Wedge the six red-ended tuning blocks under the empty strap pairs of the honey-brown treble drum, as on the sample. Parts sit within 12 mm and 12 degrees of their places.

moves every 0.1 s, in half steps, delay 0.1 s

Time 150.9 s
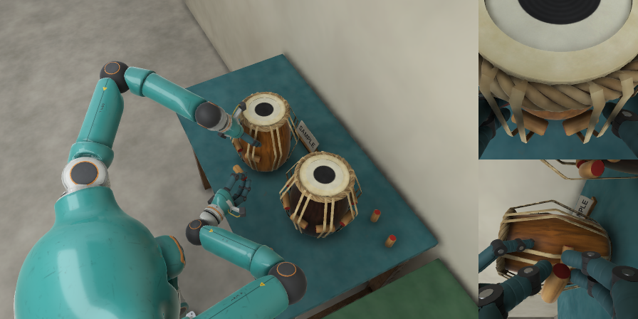C555 R490747403555516582512595473013t500485646i512511645m488519647e514715313 L489738441542584535563500423092t500554646i512447646m488442647e397678451

L489500521500544500500t500481500i500524499m500513501
Rm500491497 L491500520500544500500
Rt500506498i500499500m500490497 L492500521500542500500t500479500i500526499m500514501
Rt500507497m500489496 L492500521500542500500
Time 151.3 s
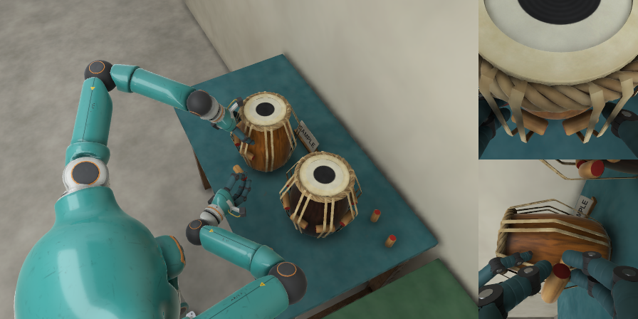C555 R490747403555516582512595473013t500485646i512512645m488519647e514715313 L487738446549584522541500409091t500553646i512447646m488442647e387677451

L495500522502544499500t500478499i500527499m500516501
L496500521500544500500t500477499i500528499m500517501
L497500523500542500500e491496496
L499502522500542500500t500475499i500530499m500519501e494496499
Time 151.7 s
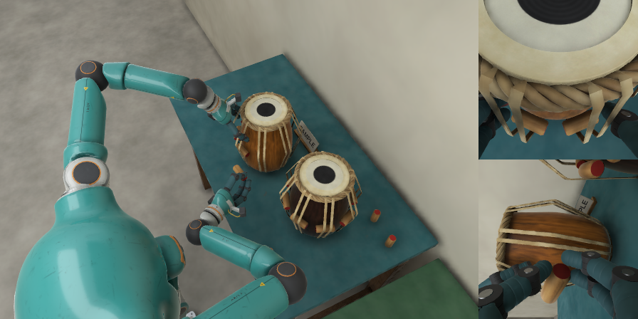C555 R490747403555516582512595473012t500485645i512511645m488518647e514715313 L486738450553584508516500401091t500553646i512447646m488442647e381676450

L501502521500542500500
L503502520500542500500t500473498i500531498m500520501
L504502518500542500500
Rt500508498i500499500 L505500516500538500500
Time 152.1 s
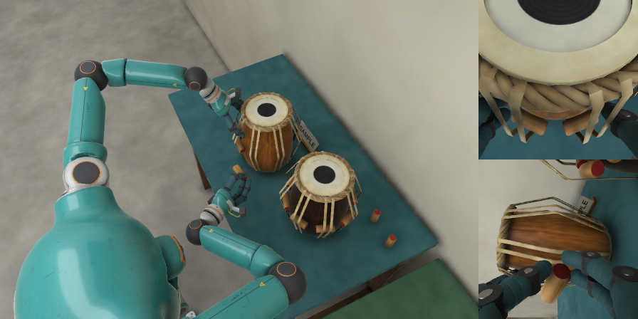C555 R490747403555516582512595473012t500485645i512511645m488518647e514715313 L486738456554584493488500401091t500552646i512447646m488442647e382677450

L505500511500534500500
L504500507500528500500i500532498m500521501
Rt500506497m500490497 L504500502500522500500
Rt500504498i500502501m500491498 L502500499
